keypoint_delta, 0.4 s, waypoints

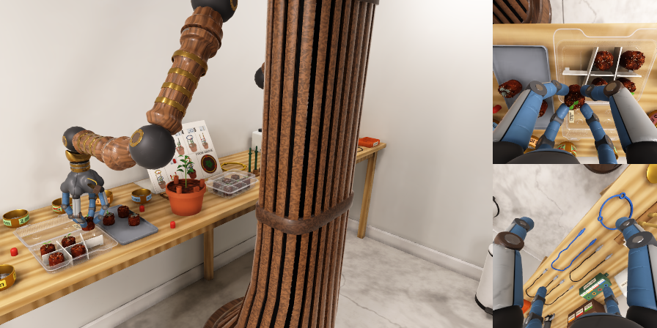R 461 445 1987, 0 100 1, -68 -1 73, 195, tips 0 -110 179, 109 0 179, 0 109 179, -109 0 179. L -528 607 1136, 0 100 1, 2 1 -100, 38, tips 0 28 179, 30 0 179, 0 -29 179, -29 0 179. Base. Camera 702, 1 33 94, 100 -3 0

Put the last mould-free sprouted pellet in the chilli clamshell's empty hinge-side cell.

R501500500499500499499500499m500500500 L500516501500500514501500484t500495498i494500497m500506498r506500497
